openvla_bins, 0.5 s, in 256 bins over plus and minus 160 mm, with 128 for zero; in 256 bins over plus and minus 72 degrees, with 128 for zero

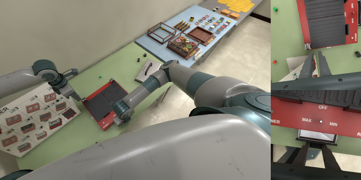R -67 219 735, 0 48 88, 72 -61 33, 39. L -355 49 644, 1 49 87, 69 63 -36, 17. Base. Camera 780, 0 -49 -87

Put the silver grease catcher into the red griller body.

121 122 131 128 128 128 59 128 128 128 128 128 128 33 128 128 128
